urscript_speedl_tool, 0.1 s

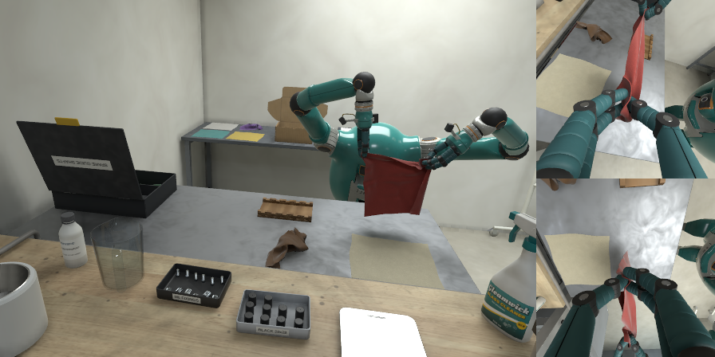R 346 332 1152, 14 99 -2, 16 0 99, 0, tips 0 -5 146, 12 5 148, -12 7 147. L 557 351 1117, -71 69 11, 0 -16 99, 0, tips 0 5 146, 12 -5 147, -12 -4 147. Base. Camera 621, 1 36 93, 100 -3 0

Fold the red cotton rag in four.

speedl(in_tool([0.007, 0.004, 0.000, 0.00, 0.00, 0.00]), a=5) # right
rq_move(255) # right
set_thumb([0.000, 0.000, 0.000]) # right
set_index([0.000, 0.000, 0.000]) # right
set_middle([0.000, 0.000, 0.000]) # right
speedl(in_tool([-0.027, -0.001, -0.010, -0.05, 0.32, 0.61]), a=5) # left
rq_move(255) # left
set_thumb([0.000, 0.000, 0.000]) # left
set_index([0.000, 0.000, 0.000]) # left
set_middle([0.000, 0.000, 0.000]) # left
set_base([0.000, 0.000, 0.00])
